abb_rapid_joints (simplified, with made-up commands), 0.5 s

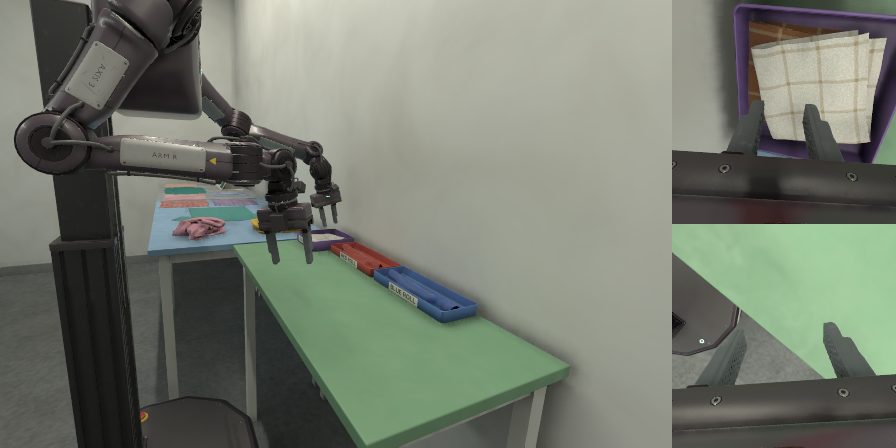R joints -36 2 4 126 -22 -78 -30, 302 -220 127, 17 0 -98, 76 -64 13, 71. L joints 47 30 -51 49 -57 -35 -8, 613 284 91, 22 1 -98, -98 -1 -22, 36. Torso joints 871. Base. Camera 79 -933 365, 41 89 -21, 91 -41 3
T_ROB_R: MoveAbsJ [-36.4,2.2,3.6,125.6,-21.9,-78.3,-29.7], v10, fine, tool0;
T_ROB_R: g_MoveTo 70.8;
T_ROB_L: MoveAbsJ [46.7,29.8,-51.2,49.2,-56.8,-34.8,-7.6], v10, fine, tool0;
T_ROB_L: g_MoveTo 35.7;
Set_torso [871.3];
Set_base [0.0,0.0,0.0];

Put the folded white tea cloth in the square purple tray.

T_ROB_L: MoveAbsJ [46.5,32.0,-49.7,54.1,-60.2,-36.0,-4.5], v50, fine, tool0;
Set_base [-0.2,0.0,0.0];
